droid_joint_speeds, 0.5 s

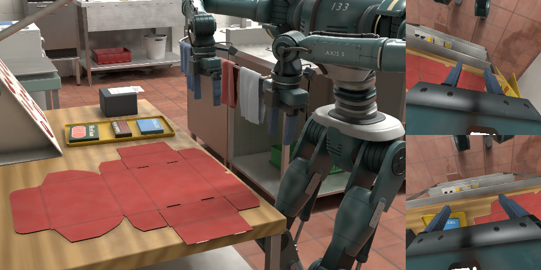R joints 100 57 -104 125 93 -78 71, 368 -193 121, 0 9 -100, 8 99 9, 110. L joints 89 51 -91 117 91 -84 63, 397 170 123, -1 -9 -100, 7 99 -9, 50. Torso joints 426. Base. Camera 1131 1010 523, -50 -80 -34, -85 53 0

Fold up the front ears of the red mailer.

[0.00, 0.01, 0.00, 0.01, 0.00, 0.00, 0.00, 0.00, 0.00, 0.00, 0.00, 0.01, 0.00, 0.00, 0.01, 0.55, 0.000, 0.177, 0.131, -0.113]
